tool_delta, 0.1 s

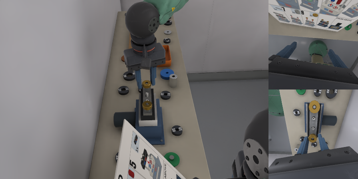R 1 474 547, 0 100 0, -97 0 -26, 33. L 134 400 117, 0 100 0, 17 0 99, 110. Camera 633, -5 67 74, 100 8 0

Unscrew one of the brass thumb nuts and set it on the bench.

R500500500500500500470 L499500500500500500500
